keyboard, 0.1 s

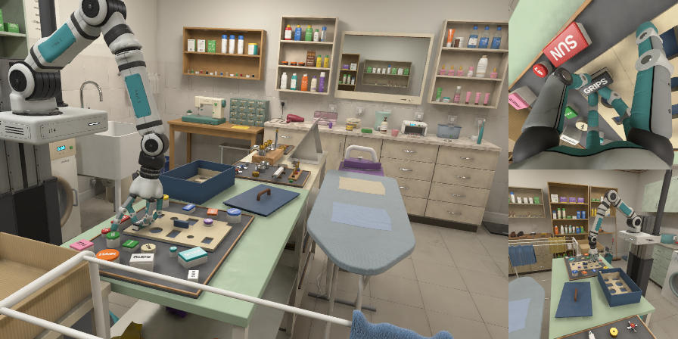R -326 478 1008, -17 98 -9, 95 14 -28, 19, tips 0 -19 146, 91 -30 145, 10 13 145, -10 13 145, -89 -29 145. Base. Camera 519, 2 27 96, 100 -7 0

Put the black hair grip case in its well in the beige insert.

> x14 thumb 0 -4 1 middle 0 2 0 ring 0 3 0
